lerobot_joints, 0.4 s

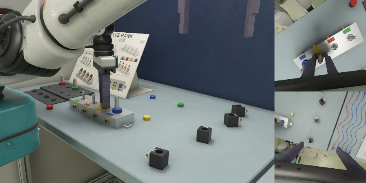R joints 163 63 -132 92 -61 115 -156, 360 -420 309, 0 0 -100, 0 -100 0, 128. L joints 97 9 -96 87 97 -85 -134, 442 -18 41, 0 0 -100, 53 85 0, 30. Torso joints 357. Base. Camera -188 -635 339, 77 58 -28, 60 -80 1
{"right_j1.pos": 162.7, "right_j2.pos": 63.2, "right_j3.pos": -131.8, "right_j4.pos": 91.7, "right_j5.pos": -60.6, "right_j6.pos": 115.2, "right_j7.pos": -156.3, "right_grip.pos": 100, "left_j1.pos": 96.8, "left_j2.pos": 9.0, "left_j3.pos": -96.3, "left_j4.pos": 87.3, "left_j5.pos": 96.8, "left_j6.pos": -85.1, "left_j7.pos": -134.1, "left_grip.pos": 24, "t1.pos": 356.6, "forward.pos": 0.0, "left.pos": 0.0, "turn_left.pos": 0.0}

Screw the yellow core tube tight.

{"right_j1.pos": 162.7, "right_j2.pos": 63.2, "right_j3.pos": -131.8, "right_j4.pos": 91.7, "right_j5.pos": -60.6, "right_j6.pos": 115.2, "right_j7.pos": -156.3, "right_grip.pos": 100, "left_j1.pos": 95.9, "left_j2.pos": 8.9, "left_j3.pos": -95.2, "left_j4.pos": 86.9, "left_j5.pos": 95.9, "left_j6.pos": -86.0, "left_j7.pos": -166.2, "left_grip.pos": 0, "t1.pos": 356.3, "forward.pos": 0.0, "left.pos": 0.0, "turn_left.pos": 0.0}
